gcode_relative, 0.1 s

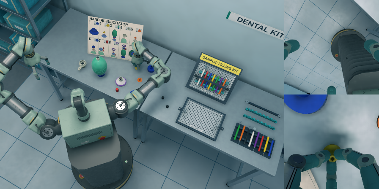R 458 -464 23, 1 -1 -100, -30 96 -1, 7, tips 0 -11 146, 12 6 146, -10 5 146. L 434 202 321, 0 0 -100, 36 -93 0, 119, tips 0 68 147, 58 -34 147, -58 -34 147. Base. Camera -589 -91 1673, 43 -18 -89, -31 -95 4

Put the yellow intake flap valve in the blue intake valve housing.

T1 G91 G1 X0.1 Y-0.3 Z0.6 A0.0 B0.0 C0.0 S11.3
T2 G91 G1 X0.0 Y0.0 Z0.0 A0.0 B0.0 C0.0 S120.0
